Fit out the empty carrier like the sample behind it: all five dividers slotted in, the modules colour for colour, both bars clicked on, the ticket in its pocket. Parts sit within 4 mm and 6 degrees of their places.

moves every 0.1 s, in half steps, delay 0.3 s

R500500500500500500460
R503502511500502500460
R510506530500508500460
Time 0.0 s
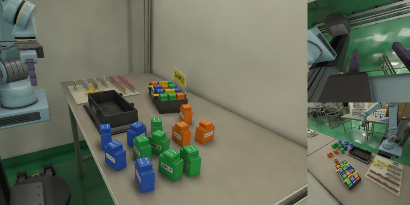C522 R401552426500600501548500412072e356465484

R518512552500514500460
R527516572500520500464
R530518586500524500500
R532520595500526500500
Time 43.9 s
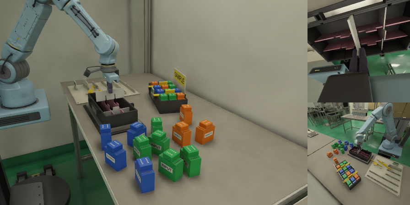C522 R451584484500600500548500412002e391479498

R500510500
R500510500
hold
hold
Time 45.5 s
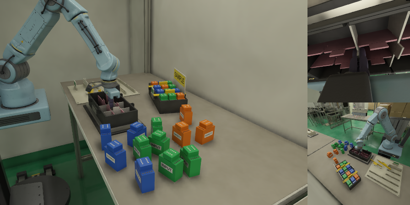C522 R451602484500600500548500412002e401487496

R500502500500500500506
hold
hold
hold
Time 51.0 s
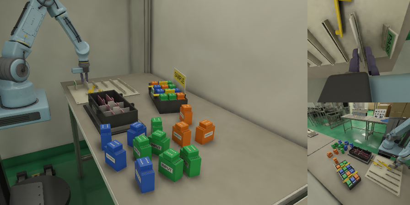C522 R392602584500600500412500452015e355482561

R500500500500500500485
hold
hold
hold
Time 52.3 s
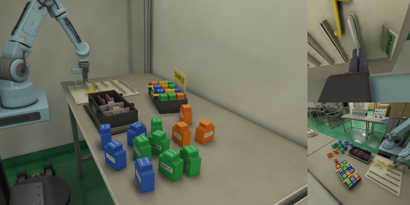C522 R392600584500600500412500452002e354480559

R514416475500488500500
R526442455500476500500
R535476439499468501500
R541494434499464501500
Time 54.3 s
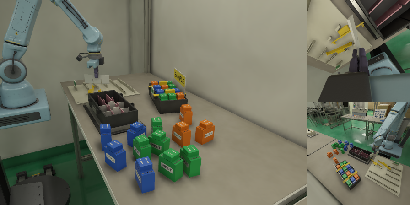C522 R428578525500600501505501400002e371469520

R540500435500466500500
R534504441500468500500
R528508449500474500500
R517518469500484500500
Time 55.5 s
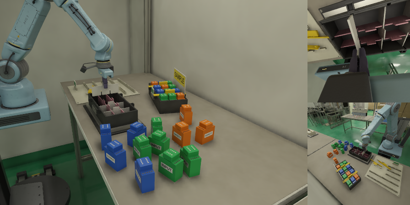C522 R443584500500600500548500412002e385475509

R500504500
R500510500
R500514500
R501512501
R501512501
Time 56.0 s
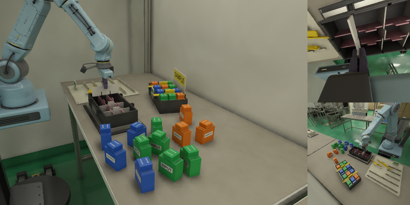C522 R443585500500600500548500412002e386475509

R500510500
R500508500
hold
hold
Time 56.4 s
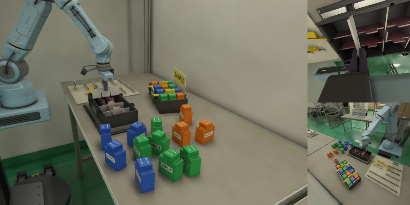C522 R443587500500600500548500412002e387476509

R500518500e513508507
R500536500
R501546501
R500548500
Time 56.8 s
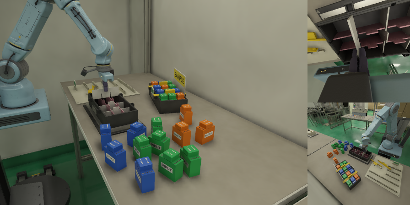C522 R443589500500600500548500412002e389477510

R501544501
R503534500
R501520499
R501510501
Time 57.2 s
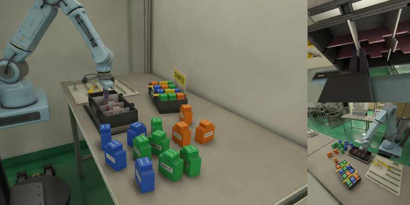C522 R442599500499600500548500412002e395482510

R501502501
hold
hold
R500500500
hold
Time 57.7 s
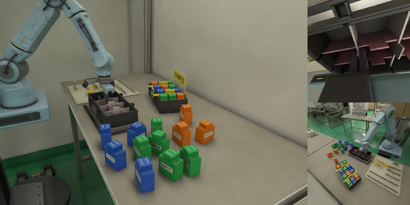C522 R443602500500600500548500412002e397483510

hold
hold
R500500500500500500510
R500500500500500500506
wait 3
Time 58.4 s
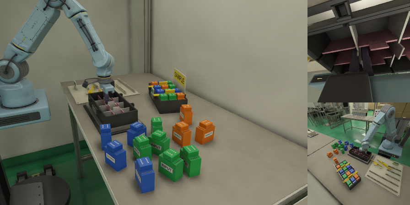C522 R443602500500600500548500412016e397483510

hold
R500486503
R500470503
R499452501
R500440500
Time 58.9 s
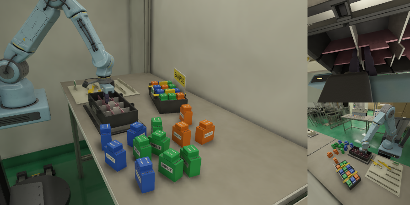C522 R443601500500600500548500412012e396483510

R500446500
R500460500
R500478500
R500488500
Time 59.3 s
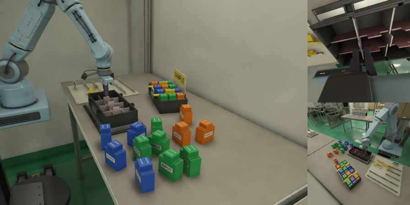C522 R442589501500600500548500412012e389477510

hold
R500498500
hold
hold
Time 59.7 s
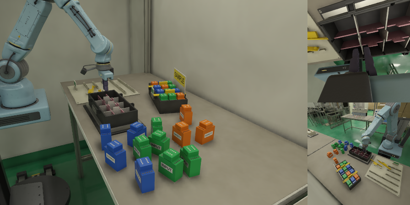C522 R442586501500600500548500412012e386476510

hold
B500498500
B500492500
B500483500
B500473500
B500464500
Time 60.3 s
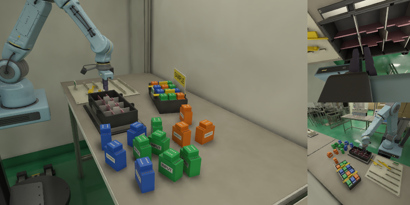C522 R443585500500600500548500412012e387476509

B500457499
B500451499
B500445500
B500440500
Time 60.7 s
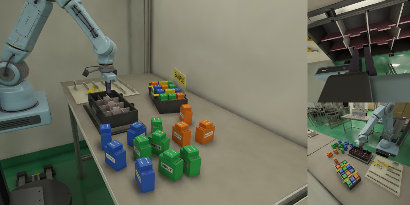C522 R450586486500600500548500412012e394476496

B500438499
B500435499
B500433500
B500433500
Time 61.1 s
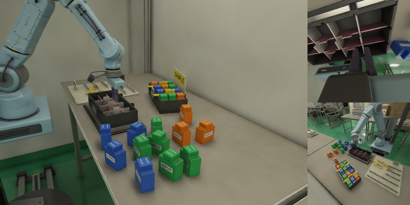C522 R462586464500600500548500412012e406476473

B501436500
B501439499
B500444499
B500449500
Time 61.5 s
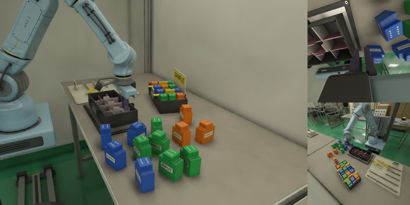C522 R477585438500600500548500412012e421476447

B500456500
B500462500
B500470500
B500480500
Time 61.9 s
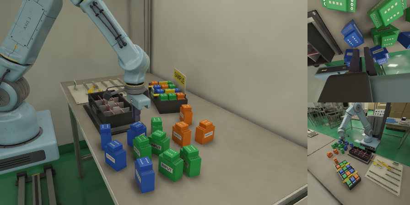C522 R488586417500600500547500412012e431476427

B500489500
hold
hold
hold
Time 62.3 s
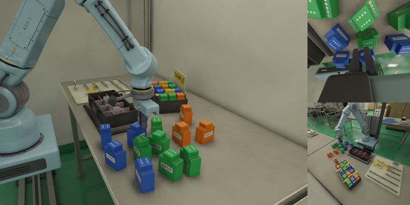C522 R492586409500600500547500412012e436476418

hold
hold
hold
R493500493500496500536
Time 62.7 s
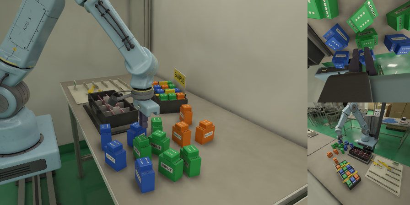C522 R492586409500600500547500412012e436476418

R487502487500494500500
R489508491500496500500
R494514497500498500500
R499512499
R499508499
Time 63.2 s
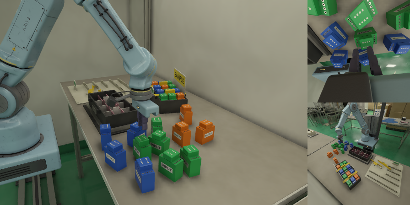C522 R491586407500600500550500413031e436475417

hold
hold
hold
hold
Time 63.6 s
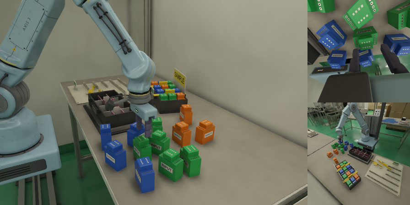C522 R490588407500600500550500414048e437476417

hold
R499518499500502500500
R496536499
R499542499500502500500
R501534496
R501522496
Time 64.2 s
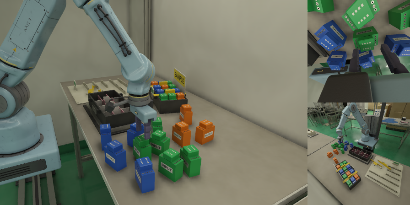C522 R490592407500600500550500413048e439477417

hold
hold
hold
R500500500500500500479
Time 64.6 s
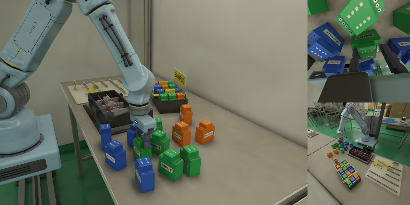C522 R490597406500600500549500413048e443480416

hold
hold
hold
hold
hold
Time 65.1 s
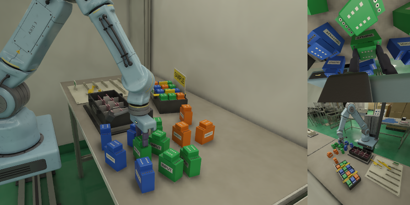C522 R490597406500600500549500413035e443480416

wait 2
R500480500
R500458500
R500430500
R500412500
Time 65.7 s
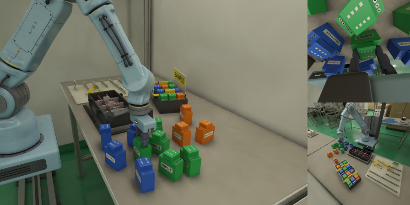C522 R490597406500600500549500413035e442479416

R497402506
R493402518
R482426549
R470456581
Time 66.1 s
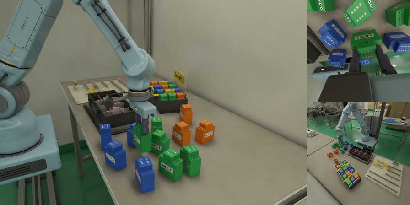C522 R490580406500600500549500413035e429472416

R463480599
R462494600
R460500602
R462500603501500501500
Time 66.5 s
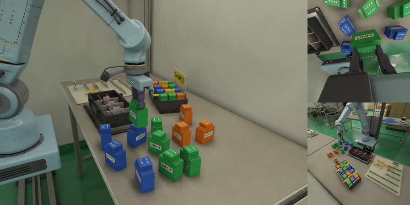C522 R485567419500600500549500413035e417467420

R462500603
R462500603
R460500602
R462498600
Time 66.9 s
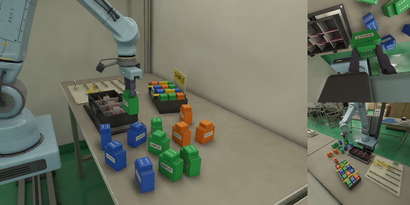C522 R476566442500600500549500413035e412466426

R462500600
R462500603
R462498600500502500500
R462498603
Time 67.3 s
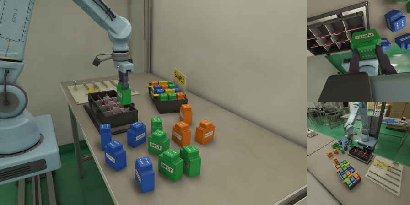C522 R467566464499600500549500413035e410466432

R462500600
R460500602
R460500602
R463500599
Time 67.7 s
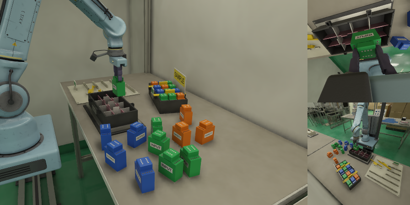C522 R458566486499600500548500412035e410469442

R466502588
R472508573
R483518545
R493526521
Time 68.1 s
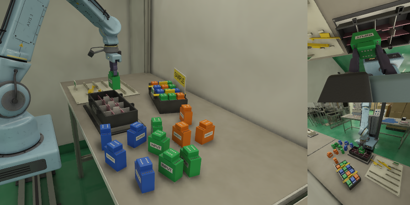C522 R449566508499600500548500412035e409473453

R499520507
R499512501
hold
R500500500
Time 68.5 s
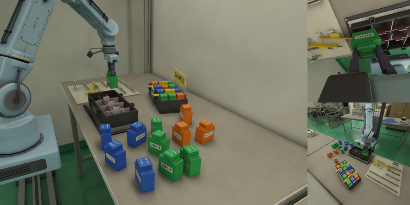C522 R446571517499600500548500412035e410476458

hold
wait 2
R499510496
R497522494e494504508
R499532496e497506514
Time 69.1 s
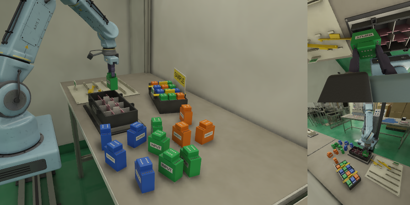C522 R446572517499600500548500412035e411476459

R499536499e506510514
R500540500
R500542500
R500548500
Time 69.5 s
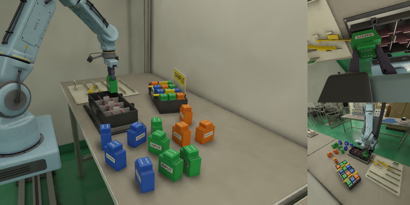C522 R445577517499600500548500412035e411478461

R500550500
R499544499
R499532499
R500520500
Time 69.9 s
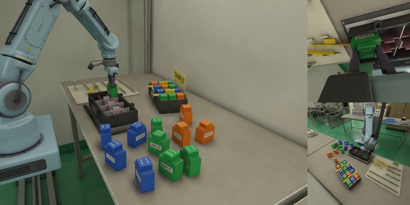C522 R446587516499600500548500412035e414482466

hold
R500504500501500499500
hold
hold
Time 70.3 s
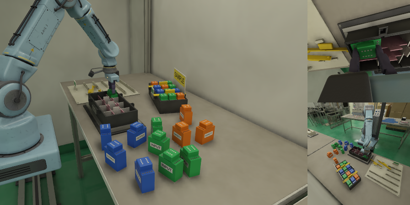C522 R445593516499600500548500412035e415484468

R500500500500500500500
hold
hold
hold
hold
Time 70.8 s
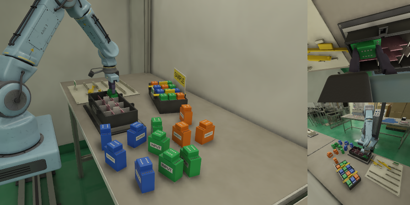C522 R445593516500600500548500412035e415484468

hold
hold
hold
R500500500500500500510
R500500500500500500507
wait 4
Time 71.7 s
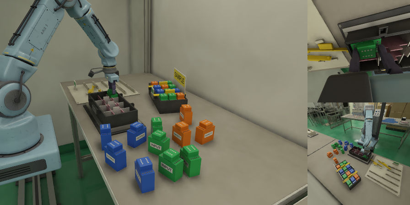C522 R445593516500600500548500412042e415484468

R500486503
R500470503
R503454492
R513448476500498500506
R524464451
R534488429500496500500
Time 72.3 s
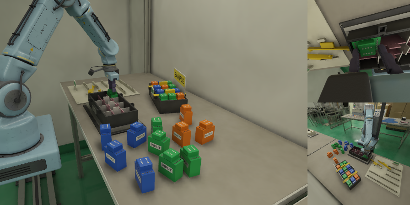C522 R445589517500600500548500412042e413481465

R544500414500494500500
R548500404500494500500
R547500403500494500500
R548502398499494501500
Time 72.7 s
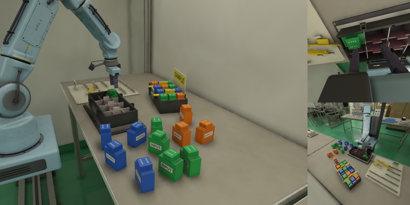C522 R452583504500600500550500414048e415476455

R548500401499494501500
R548500401499494499500
R550500403499494499500
R550500403500496500500
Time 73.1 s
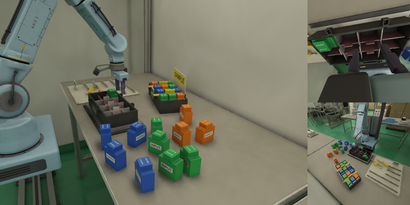C522 R463583482499600500554501416048e420473444

R548500401500496500500
R547500403500494500500
R548500401500494500500
R550502400500494500500
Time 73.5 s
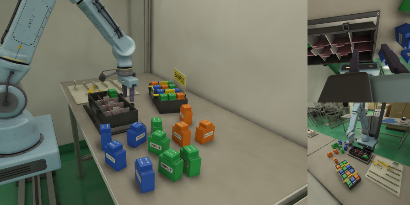C522 R474583460500600500558501418048e424472434

R550500400499494499500
R548500404499494499500
R547500403
R548500398500496500500
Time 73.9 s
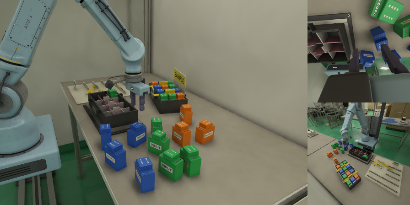C522 R485583438500600501562501421048e430473424

R548500401500494500500
R550500403500494500500
R548500401499494501500
R547502403499494499500
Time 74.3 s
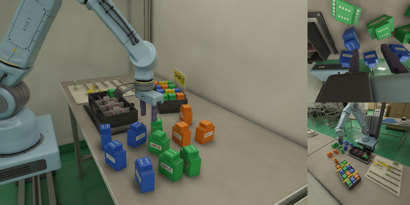C522 R496583417500600501565501424048e437476414

R543504412499496499500
R535508428500496500500
R523518455
R511528477
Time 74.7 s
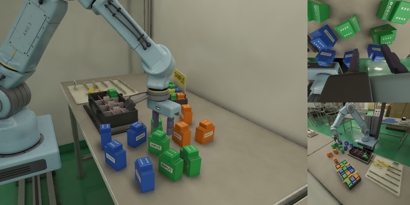C522 R507583395500600500568500427048e444481403

R504522493
R501512499
R500504500
hold
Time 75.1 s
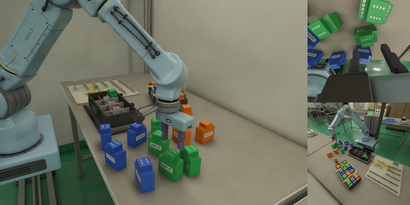C522 R511588387500600501569501428048e449486399

hold
hold
hold
R499518501500498500500
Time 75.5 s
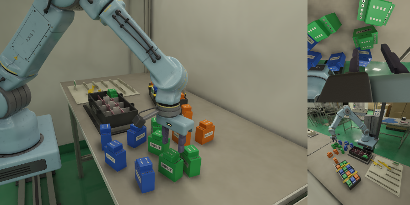C522 R511588387500600501569501428048e449486399

R499536501
R501542499
R503536497
R501522499
R501508499
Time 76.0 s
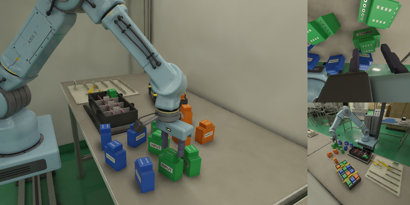C522 R511595387500600501570501429048e452488399

hold
hold
R500500500500500500479
hold
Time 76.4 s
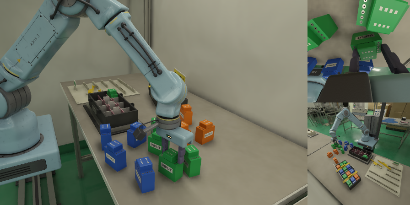C522 R511598386500600501570501429048e453490398

hold
hold
hold
hold
hold
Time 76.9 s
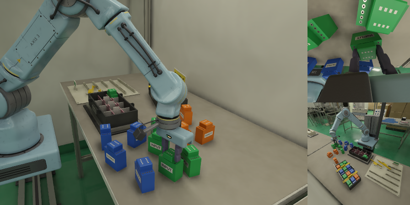C522 R511598386500600501570501429035e453490398

hold
R500480500
R500458500
R500434500
R499418501
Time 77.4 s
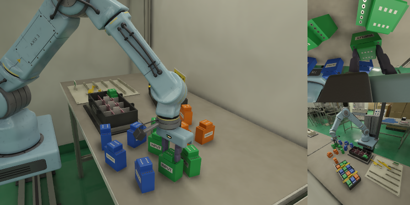C522 R511597386500600501570501429035e453489398

R496406507
R490404518
R477428548500502500500
R465456575500506500500
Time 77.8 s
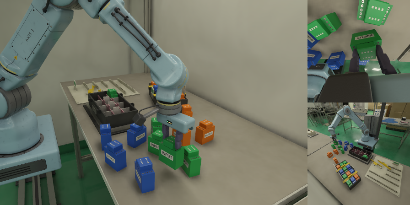C522 R511582387500600501570501429035e444482400

R457480590500506500500
R456496592500506500500
R452500596500506500500
R452500596500506500500
